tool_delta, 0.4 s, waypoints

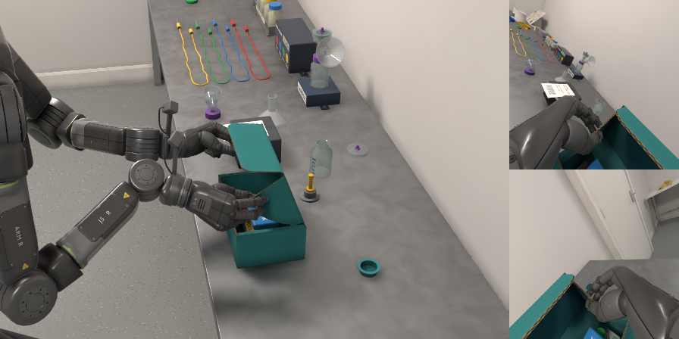R 7 852 1132, 79 36 49, 53 0 -85, 1, tips 17 40 124, 24 57 126, 6 54 123, -10 43 56, -22 42 51. L -26 851 1318, 92 36 -19, -20 0 -98, 1, tips 16 -38 124, 24 -54 126, 6 -53 124, -10 -43 56, -22 -41 51. Base. Camera 1009, 0 57 82, 100 0 0

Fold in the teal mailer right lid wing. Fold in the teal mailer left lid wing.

R462498499501499500499t499515494i498487495m500497499r500499500l500500500 L463505500499498500499t500485494i497514495m499506498r500501500l500500500 B500500500
